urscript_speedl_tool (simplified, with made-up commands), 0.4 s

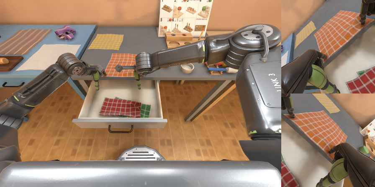R -17 450 420, 0 100 -2, -15 2 99, 68, tips 15 -12 123, 16 98 126, 6 44 75, -10 40 66, -21 39 60. L -231 452 413, 2 100 -3, -15 -2 -99, 73, tips 15 13 123, 15 -107 123, 7 -44 75, -10 -40 66, -21 -39 59. Base. Head 0 54. Camera 1304, 0 81 58, 100 0 0

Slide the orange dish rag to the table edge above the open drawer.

right: speedl(in_tool([0.002, 0.008, -0.034, 0.00, 0.00, 0.00]), a=5)
right: rq_move(72)
right: set_thumb([0.000, 0.000, 0.000])
right: set_index([-0.005, 0.022, -0.005])
right: set_middle([0.000, 0.000, 0.000])
right: set_ring([0.000, 0.000, 0.000])
right: set_little([0.000, 0.000, 0.000])
left: speedl(in_tool([-0.004, -0.006, -0.034, 0.00, 0.00, 0.00]), a=5)
left: rq_move(66)
left: set_thumb([0.000, 0.000, 0.000])
left: set_index([0.003, 0.005, 0.004])
left: set_middle([0.000, 0.000, 0.000])
left: set_ring([0.000, 0.000, 0.000])
left: set_little([0.000, 0.000, 0.000])
set_base([0.000, 0.000, 0.000])
set_head([0.00, 0.00])
